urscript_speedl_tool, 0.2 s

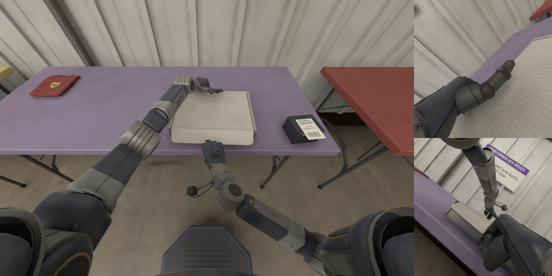R -8 515 338, -17 74 65, -19 -67 72, 0, tips 21 44 80, 18 48 124, 6 43 74, -10 40 66, -22 39 60. L -12 502 696, 12 94 31, -35 34 -87, 4, tips 113 -47 53, 21 -68 125, 4 -64 125, -10 -40 60, -21 -40 54. Base. Camera 560, 0 79 61, 100 0 0

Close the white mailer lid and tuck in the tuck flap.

speedl(in_tool([-0.008, 0.017, 0.008, 0.00, 0.00, 0.00]), a=5) # right
rq_move(255) # right
set_thumb([0.000, 0.000, 0.000]) # right
set_index([0.000, 0.000, 0.000]) # right
set_middle([0.000, 0.000, 0.000]) # right
set_ring([0.000, 0.000, 0.000]) # right
set_little([0.000, 0.000, 0.000]) # right
speedl(in_tool([0.000, 0.000, 0.000, 0.00, 0.00, 0.00]), a=5) # left
rq_move(244) # left
set_thumb([0.000, 0.000, 0.000]) # left
set_index([0.000, 0.000, 0.000]) # left
set_middle([0.000, 0.000, 0.000]) # left
set_ring([0.000, 0.000, 0.000]) # left
set_little([0.000, 0.000, 0.000]) # left
set_base([0.000, 0.000, 0.00])
